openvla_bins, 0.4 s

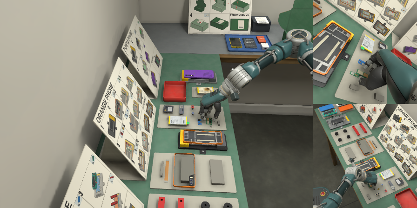R 225 61 1284, 3 83 55, -98 -7 16, 12, tips 15 27 124, 15 66 125, 6 43 72, -10 40 66, -21 39 59. Base. Camera 833, -2 -81 -59

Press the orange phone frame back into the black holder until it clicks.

121 123 101 130 125 126 30 128 129 128 128 128 128 128 128 129 128 128 128 128 128 128 128 128 128
